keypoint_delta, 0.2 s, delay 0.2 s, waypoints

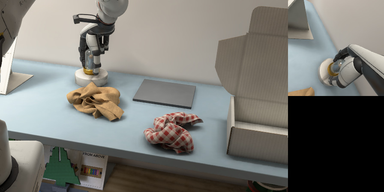R -165 468 1274, 1 100 -1, -45 1 89, 64, tips 21 24 177, 34 109 178, 9 109 178, -14 57 93, -31 55 85. Camera 531, 3 41 91, 100 -6 0

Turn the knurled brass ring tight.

R501501499519501530479500472t500505500i500495500m500495500r500500500l500500500
